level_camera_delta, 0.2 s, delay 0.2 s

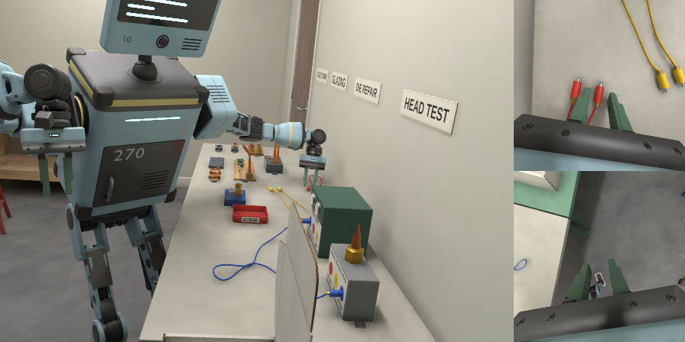R -373 298 790, 13 97 -22, -86 0 -51, 28. L 267 537 1713, -10 86 -49, -98 -1 19, 28. Base. Camera 1367, 2 28 96, 100 -8 0

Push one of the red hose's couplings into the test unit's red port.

R500500500 L501516497500499500500
